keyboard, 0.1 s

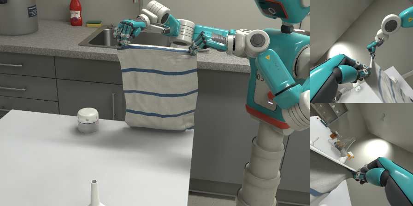R -73 262 909, -39 79 -48, -50 -62 -61, 0, tips 10 28 83, 11 36 83, 4 27 83, -8 28 80, -18 45 72. L 110 261 882, -71 64 28, 69 72 10, 0, tips 13 -28 83, 16 -34 83, 3 -27 83, -8 -29 81, -18 -30 72. Camera 1452, 2 43 90, 100 -4 0

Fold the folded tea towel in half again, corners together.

R> a1 f11 s11 L> a1 f11 s10
